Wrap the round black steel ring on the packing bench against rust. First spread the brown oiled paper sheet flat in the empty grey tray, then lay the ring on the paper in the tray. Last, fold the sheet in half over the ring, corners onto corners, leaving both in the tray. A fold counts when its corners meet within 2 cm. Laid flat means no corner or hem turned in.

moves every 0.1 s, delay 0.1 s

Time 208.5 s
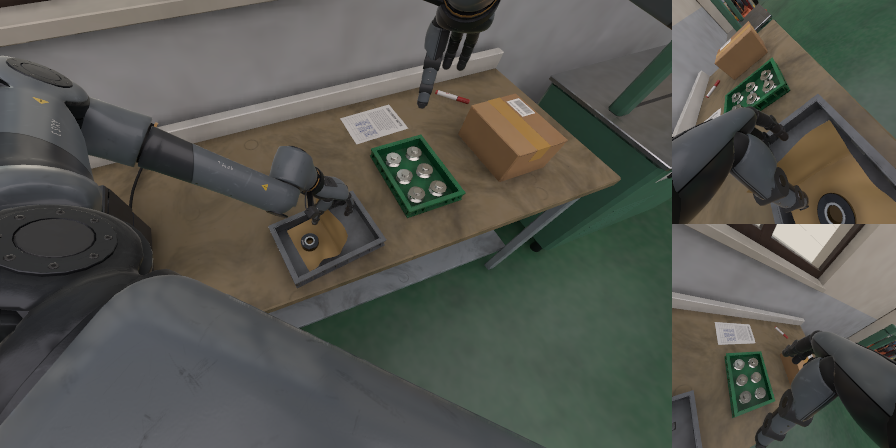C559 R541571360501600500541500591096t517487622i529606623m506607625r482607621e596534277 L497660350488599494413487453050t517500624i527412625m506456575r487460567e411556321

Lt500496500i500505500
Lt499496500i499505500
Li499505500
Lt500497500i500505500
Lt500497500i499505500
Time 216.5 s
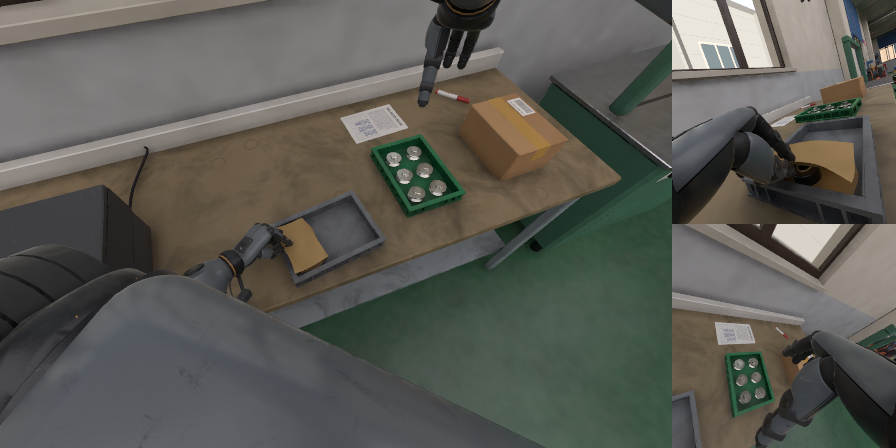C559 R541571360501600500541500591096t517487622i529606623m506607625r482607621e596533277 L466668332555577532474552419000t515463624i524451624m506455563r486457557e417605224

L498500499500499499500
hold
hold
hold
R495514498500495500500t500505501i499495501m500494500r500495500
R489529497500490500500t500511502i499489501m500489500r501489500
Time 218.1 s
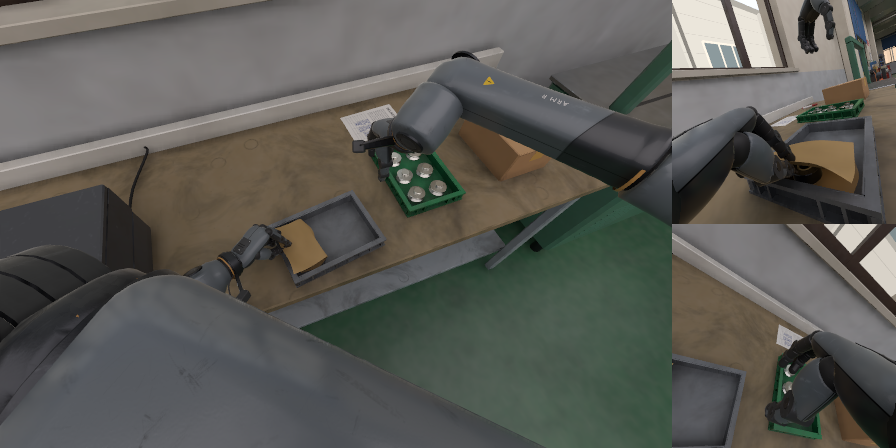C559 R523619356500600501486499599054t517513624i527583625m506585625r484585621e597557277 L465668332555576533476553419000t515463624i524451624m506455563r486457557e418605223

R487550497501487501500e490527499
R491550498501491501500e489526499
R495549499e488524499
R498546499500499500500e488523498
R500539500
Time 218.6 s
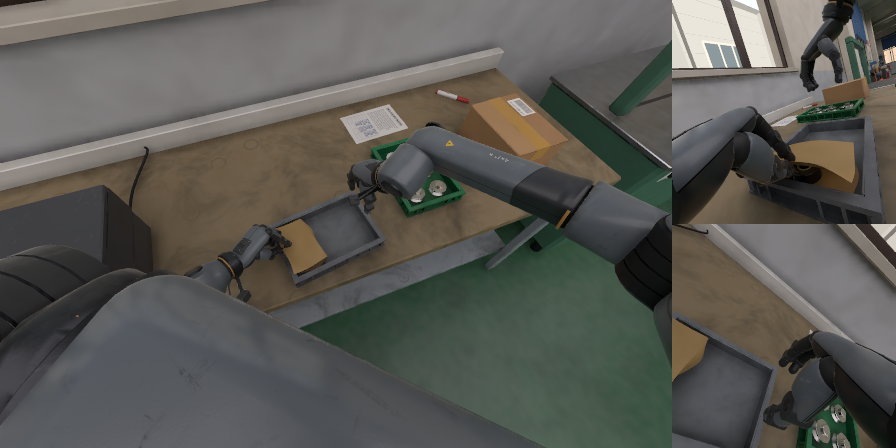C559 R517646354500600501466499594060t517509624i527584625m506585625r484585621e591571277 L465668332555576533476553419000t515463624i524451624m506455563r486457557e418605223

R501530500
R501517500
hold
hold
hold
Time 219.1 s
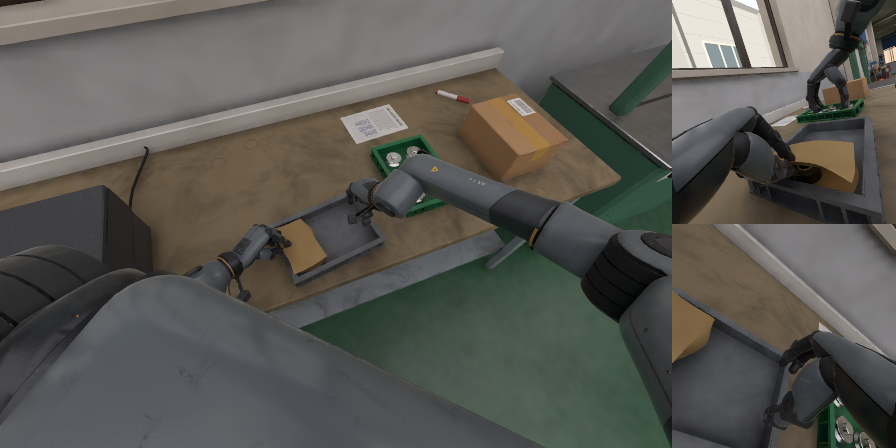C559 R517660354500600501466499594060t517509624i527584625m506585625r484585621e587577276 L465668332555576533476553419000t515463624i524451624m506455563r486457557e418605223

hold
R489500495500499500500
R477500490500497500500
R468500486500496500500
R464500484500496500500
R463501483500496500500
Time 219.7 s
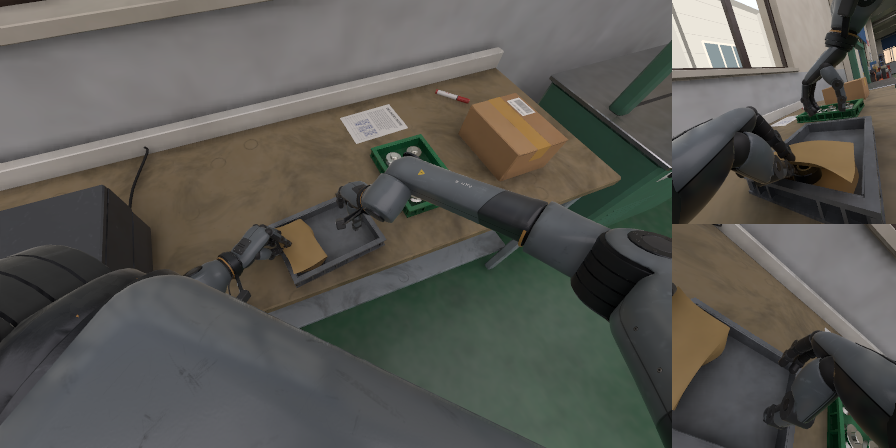C559 R508660350499600501463499593060t517509624i527584625m506585625r484585621e583578277 L465668332555576533476553419000t515463624i524451624m506455563r486457557e418605223

R465503484500496500500
R471506486
R476507488
R482507490e488509498
R487506493e491508498
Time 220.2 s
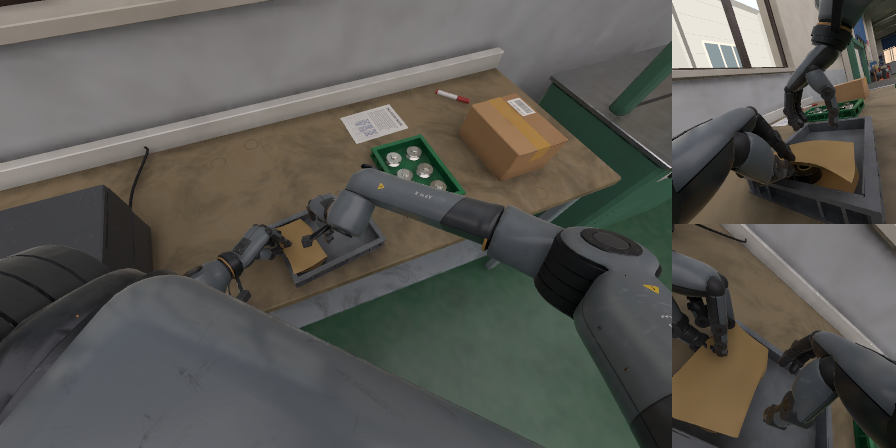C559 R491662342499600501458499591060t517509624i527584625m506585625r484585621e574581279 L465668332555576533476553419000t515463624i524451624m506455563r486457557e418605223

R493503496
hold
hold
hold
R501503501
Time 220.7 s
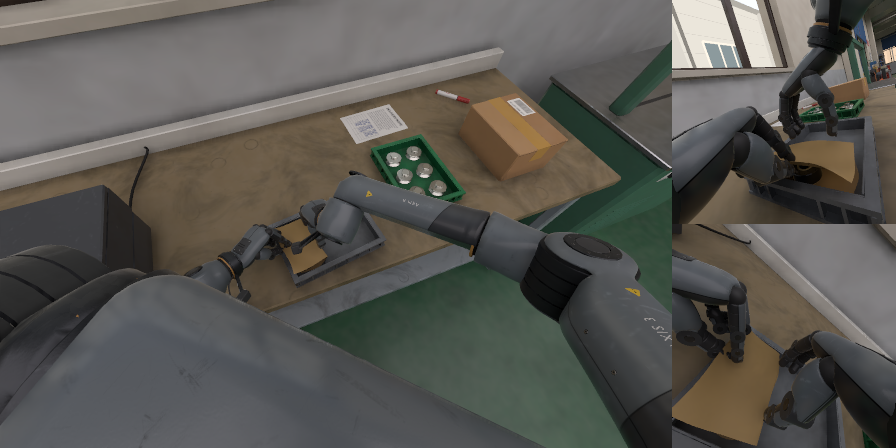C559 R487664340499600501458499591060t517509624i527584625m506585625r484585621e572583279 L465668332556576533476553419000t515463624i524451624m506455563r486457557e418605223

R501506501
R501507500
R500506500
R500506500
R500506500
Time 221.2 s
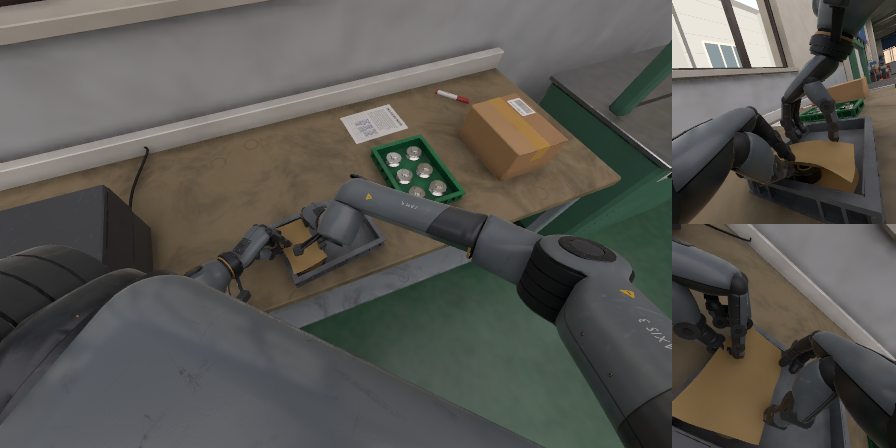C559 R488667341499600501458499591060t517509624i527584625m506585625r484585621e571584279 L465668332555576533476553419000t515463624i524451624m506455563r486457557e418605223

R500504499
hold
hold
hold
Re498495504
Re495483511
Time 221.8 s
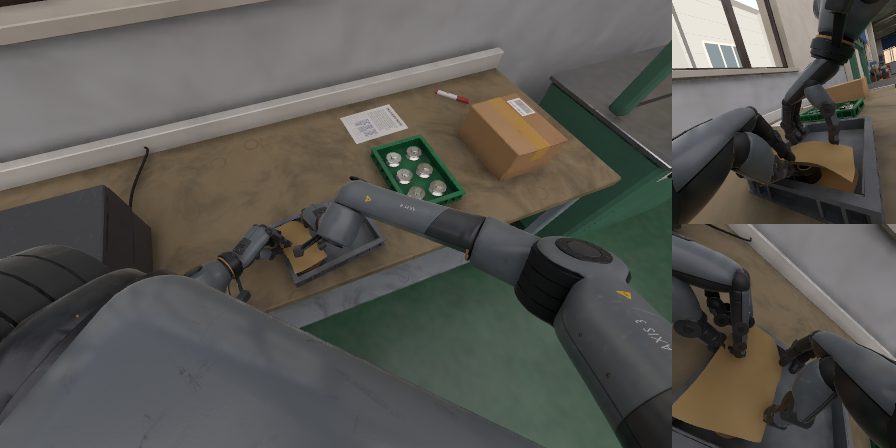C559 R487668341499600501458498591060t517509624i527585625m506585625r484585621e571585278 L465668332555576533476553419000t515463624i524451624m506455563r486457557e418605223

R501502500500500499500e492473516
Re489470517
Re486471515
Re483471513
R501499500e483472511
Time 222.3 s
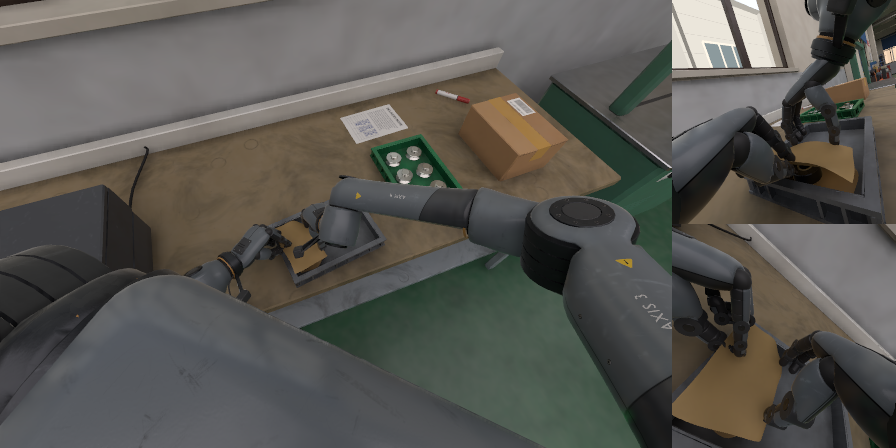C559 R487668340499600502458498591060t517509624i527586625m506585625r484585621e566572286 L465668332555576533476553419000t515463624i524451624m506455563r486457557e418605223

R503489501e493475508
R505478502i500498500
R514472500i500499500
R525471498i500501500
R535473497i500501500
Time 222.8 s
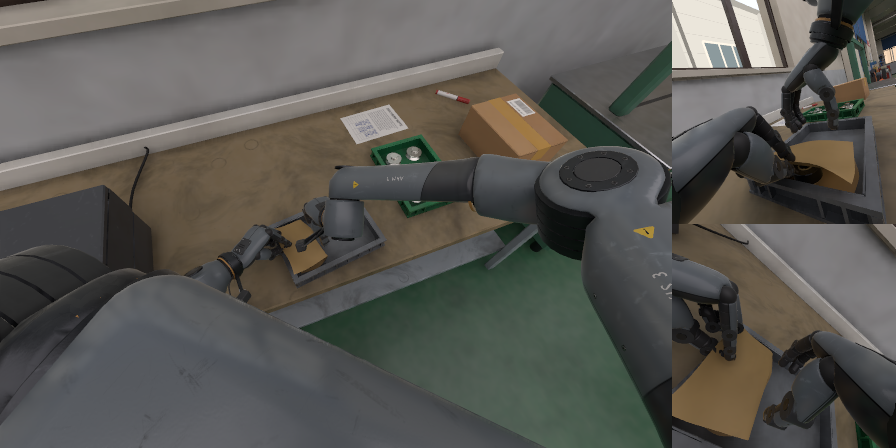C559 R491660341499600502458498591060t517508624i527584625m506585625r484585621e566558289 L466668332556576533476553419000t515463624i524451624m506455563r486457557e419605223

R541476496
R544479494
R545482493 L501499501500500501500
R546488490499498500500 L506497504499501504500
R547493488499495500500 L513494507497502507500
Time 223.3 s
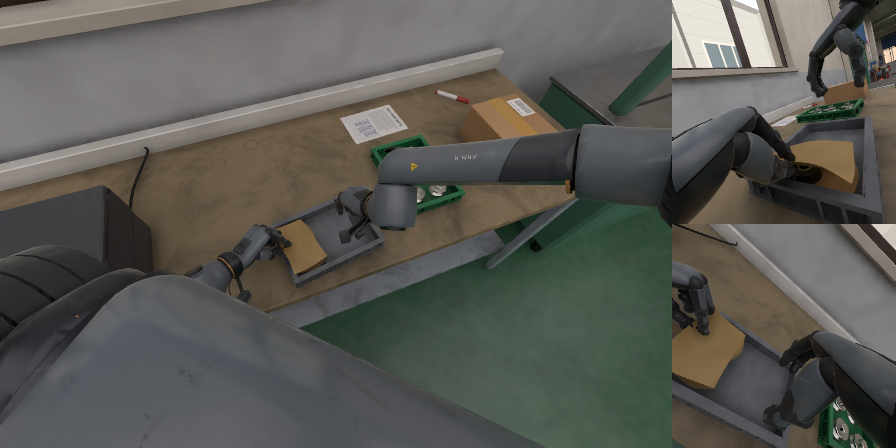C559 R512647338499600502458498591060t517508624i527585625m506585625r484585621e585544284 L465668332555577533475553419000t515463624i524451624m506455563r486457557e418605223

R547497487500495500500 L518492510496502510500
R547500486500495500500 L521490512495502512500
R548501485499495500500 L521489511494502513500
R547500486499495500500 L520488511493502514500
R544500487500495500500 L518489511493502514500e454460590
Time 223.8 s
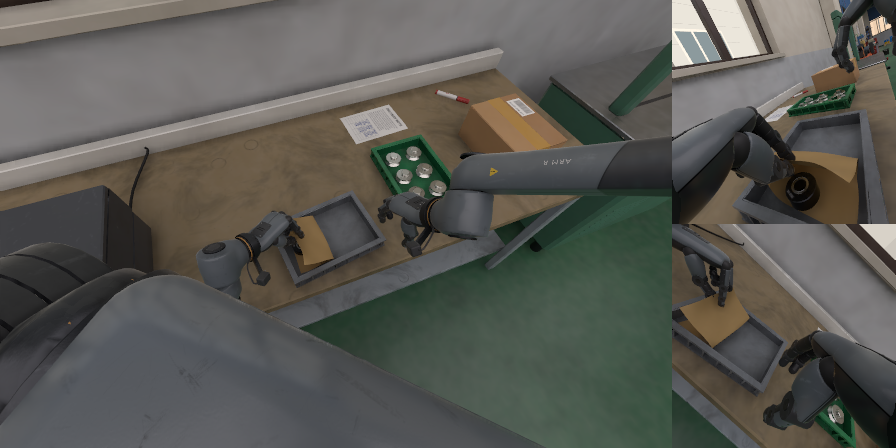C559 R538646331499600502450498586060t517508624i527585625m506585625r484585621e600534274 L475664337541588524463540416000t514463624i524451624m506455563r486457557e401600239

R540500489500496499500 L516491511493501514500e474460589
R535500489499496499500 L515493511493500514500e492466578
R528500491499497500500 L515494511493500514500
R515500495 L516496511492500514500
R505500498 L517496511492500514500
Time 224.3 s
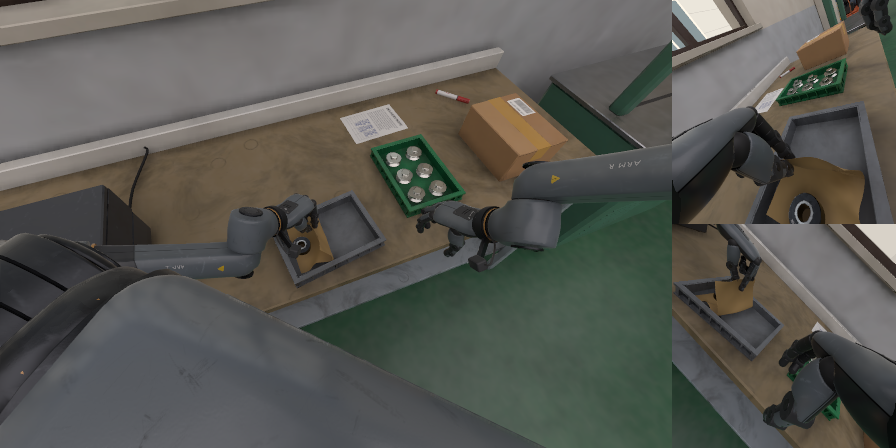C560 R558645324499600502443498582060t517508624i527585625m506585625r484585621e602523269 L484660343517598511454518413000t514463624i524451624m506455563r486457557e390582282

L518497511492500514500
L519498511492500514500
L520499511492500514500
L519500511492500514500
L519502510493500513500
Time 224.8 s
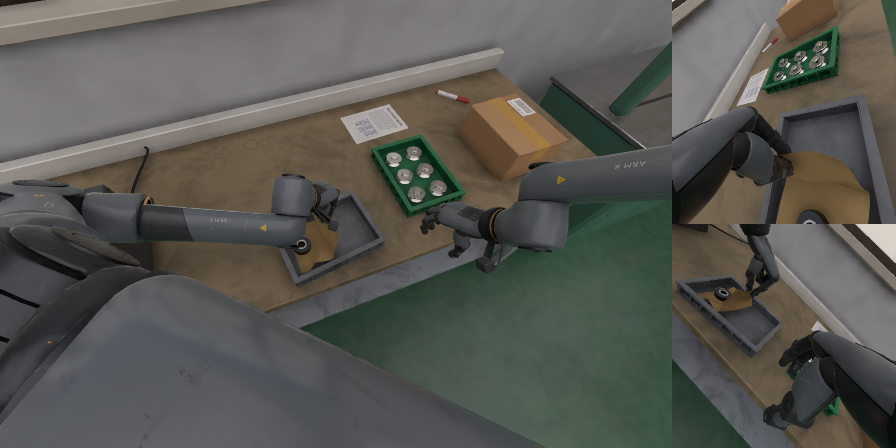C559 R560645324499600501443498582060t517508624i527585625m506585625r484585621e602522269 L494659348491600495453492412000t514463624i524451624m506455563r486457557e403584302

L518503510493500513500
L514503508494500510500e530505520
R499500500 L510502505496500507500e521502514
L505501503e511501506
hold
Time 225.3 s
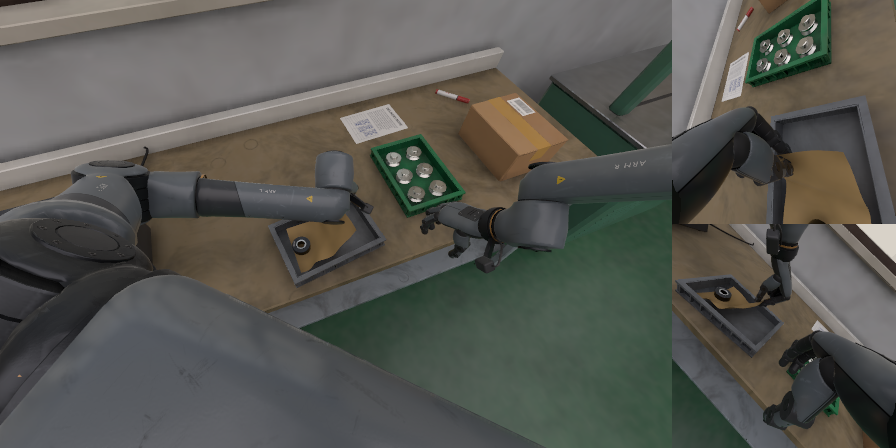C560 R560645324499600501443499582060t517508624i527585625m506585625r484585621e601522269 L501660352471594483456471415000t514463624i524451624m506455563r486457557e419588314

hold
L500500499
hold
hold
hold
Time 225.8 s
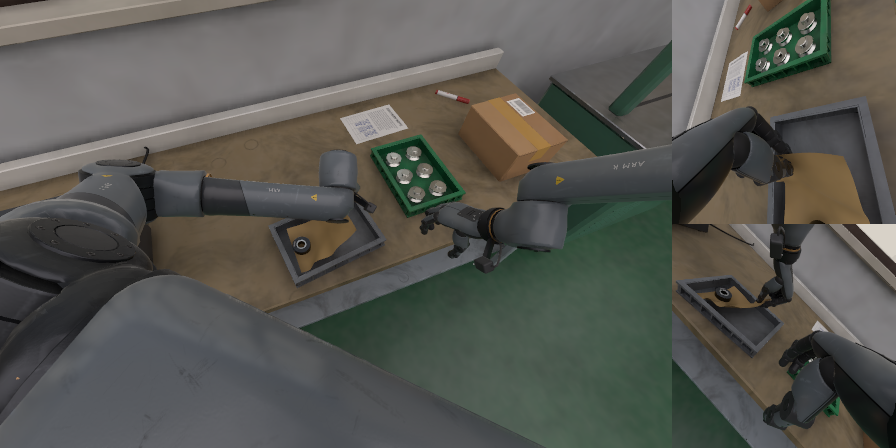C559 R560645324499600501443499582060t517508624i527585625m506585625r484585621e602523269 L502661353471594483457471415000t514463624i524451624m506455563r486457557e420588314

hold
hold
hold
hold
hold
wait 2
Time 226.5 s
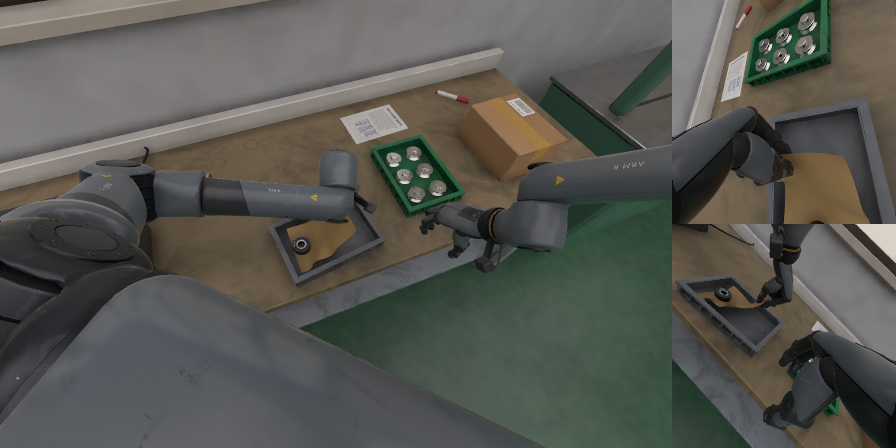C559 R560645324499600501443498582060t517508624i527585625m506585625r484585621e602523269 L502661353471594483457471415000t513463624i524451624m506455563r486457557e420588314

hold
hold
hold
hold
hold
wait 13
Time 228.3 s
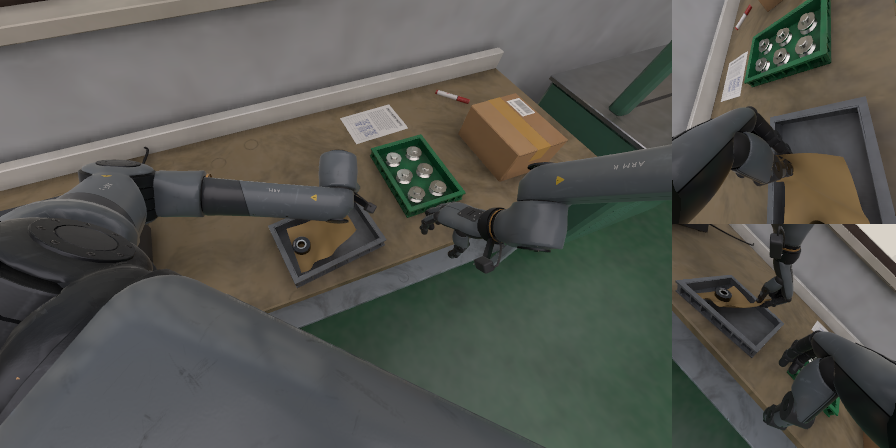C559 R560645324499600501443498582060t517508624i527585625m506585625r484585621e602523269 L502661353471594483457471415000t513463624i524451624m506455563r486457557e420588314

hold
hold
hold
hold
hold
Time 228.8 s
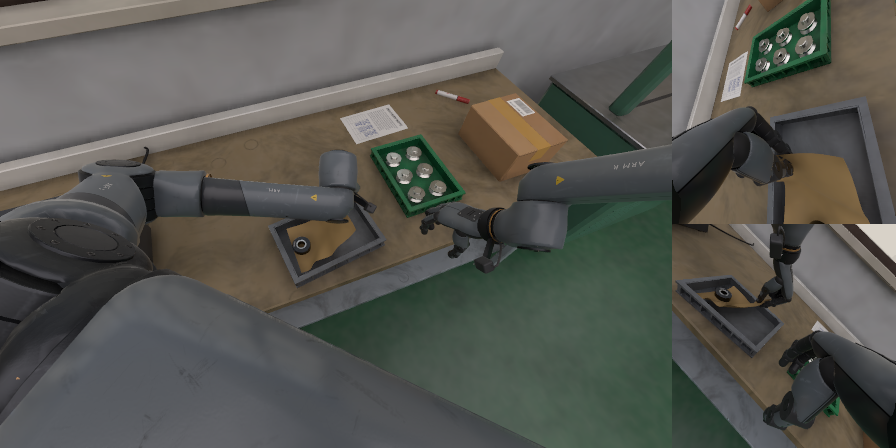C559 R560645324499600501443498582060t517508624i527585625m506585625r484585621e602523269 L502661353471594483457471415000t513463624i524451624m506455563r486457557e420588314

hold
hold
hold
hold
hold
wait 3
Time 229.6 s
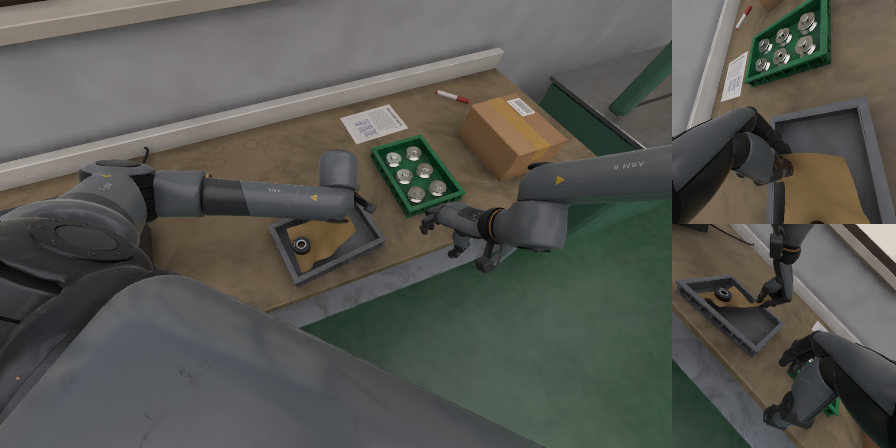C559 R560645324499600501443498582060t517508624i527585625m506585625r484585621e602523269 L502661353471594483457471415000t513463624i524451624m506455563r486457557e420588314

hold
L504504502497500505500
L508509504495500509500
L512511507494501511500
L515512508493501511500
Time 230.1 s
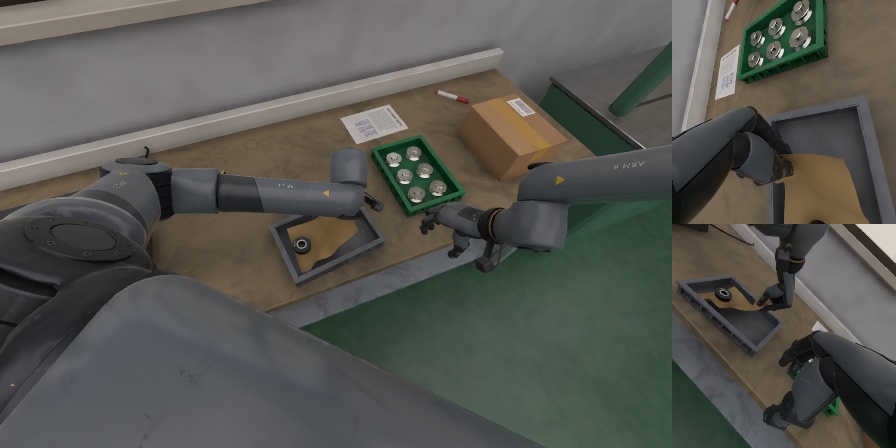C559 R560645324499600501443499582060t517508624i527585625m506585625r484585621e602523269 L504663354463590478459463417000t513462624i524451624m506455563r486457557e426589316

L516510507494501509500
L517507507496501506500
L517504507497501504500
L517503508498501503500
L517502508499501502500
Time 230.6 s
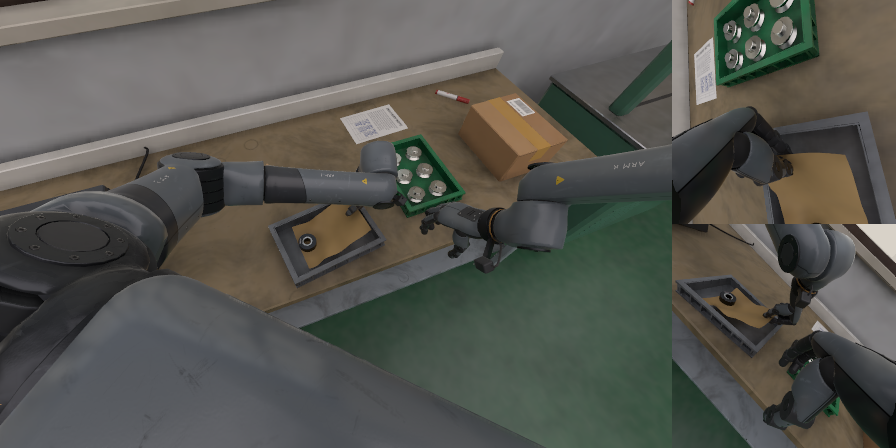C559 R560645324499600501443499582060t517508624i527585625m506585625r484585621e602523269 L512667357451582471463450422000t513462624i524451624m506455563r486457557e444591321

L518500508
L518499508
L517498508
L517497508
L517497508
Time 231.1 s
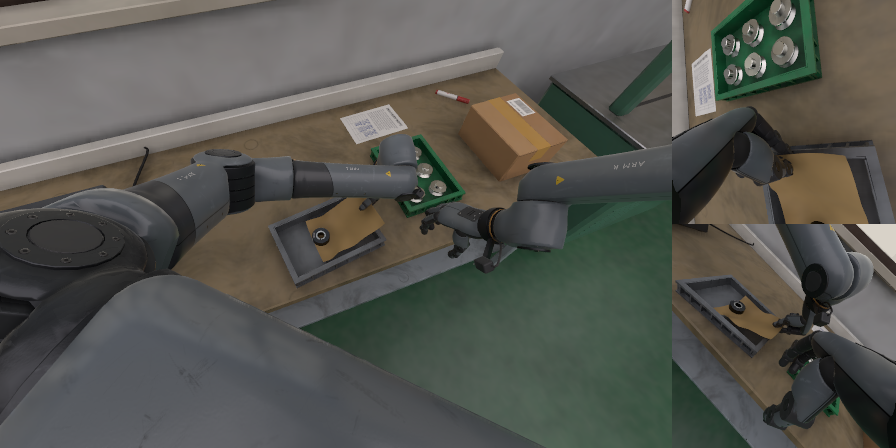C559 R560645324499600501443499582060t517508624i527585625m506585625r484585621e602523269 L522667362449581470464448422000t513462624i524451624m506455563r486457557e456591322

L517496508
L516496507
L513496506
L508497505
L504498502
